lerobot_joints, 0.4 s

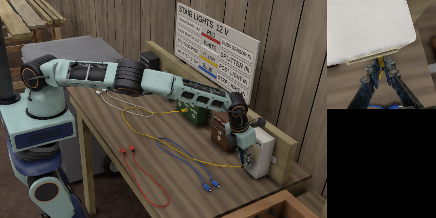R joints 60 76 50 52 -44 53 -24, 624 -434 903, 32 0 -95, -1 -100 0, 13. Torso joints 425. Base. Camera -214 -1240 1778, 44 74 -51, 87 -49 3
{"j1.pos": 60.0, "j2.pos": 75.6, "j3.pos": 49.5, "j4.pos": 52.1, "j5.pos": -43.7, "j6.pos": 52.6, "j7.pos": -23.6, "grip.pos": 9, "t1.pos": 424.9, "forward.pos": 0.0, "left.pos": 0.0, "turn_left.pos": 0.0}

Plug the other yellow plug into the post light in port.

{"j1.pos": 61.2, "j2.pos": 75.2, "j3.pos": 50.0, "j4.pos": 54.1, "j5.pos": -43.3, "j6.pos": 50.7, "j7.pos": -23.7, "grip.pos": 19, "t1.pos": 424.9, "forward.pos": 0.5, "left.pos": 0.0, "turn_left.pos": 0.1}
